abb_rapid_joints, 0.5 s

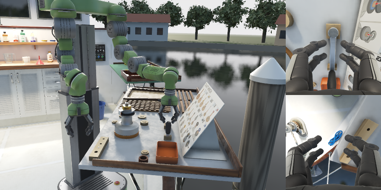R joints 25 -24 73 53 135 126 50, 434 -362 85, 0 0 -100, 49 87 0, 53, tips 18 -34 147, 18 34 147, -18 34 146, -18 -34 147. L joints -11 29 28 36 142 114 10, 619 92 67, 0 1 -100, 81 59 0, 31, tips 19 24 146, 18 -23 146, -18 -24 147, -18 24 146. Torso joints 845. Base. Camera 1275 -889 549, -63 73 -28, 75 66 2
T_ROB_R: MoveAbsJ [25.1,-24.1,72.6,52.7,135.4,126.3,49.6], vmax, fine, tool0;
T_ROB_R: g_MoveTo 52.6;
T_ROB_R: Set_thumb [18.2,-34.2,146.9];
T_ROB_R: Set_index [18.4,34.4,146.7];
T_ROB_R: Set_middle [-18.4,33.9,146.4];
T_ROB_R: Set_ring [-18.4,-34.1,146.8];
T_ROB_L: MoveAbsJ [-11.3,28.6,27.9,36.4,142.3,113.5,9.9], vmax, fine, tool0;
T_ROB_L: g_MoveTo 31.0;
T_ROB_L: Set_thumb [18.6,23.6,146.4];
T_ROB_L: Set_index [18.4,-23.4,146.3];
T_ROB_L: Set_middle [-18.4,-23.8,146.6];
T_ROB_L: Set_ring [-18.4,23.9,146.5];
Set_torso [845.4];
Set_base [0.0,0.0,0.0];

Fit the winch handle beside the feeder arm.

T_ROB_R: g_MoveTo 53.0;
T_ROB_R: Set_thumb [18.2,-34.4,147.1];
T_ROB_R: Set_index [18.4,34.5,146.6];
T_ROB_R: Set_middle [-18.4,33.8,146.3];
T_ROB_R: Set_ring [-18.4,-34.7,146.1];
T_ROB_L: MoveAbsJ [-11.3,29.6,25.5,35.9,144.1,110.8,11.0], vmax, fine, tool0;
T_ROB_L: g_MoveTo 23.7;
T_ROB_L: Set_thumb [18.6,18.6,144.9];
T_ROB_L: Set_index [18.4,-15.9,144.3];
T_ROB_L: Set_middle [-18.4,-16.3,144.6];
T_ROB_L: Set_ring [-18.4,16.4,144.5];
Set_base [-0.1,0.0,0.0];
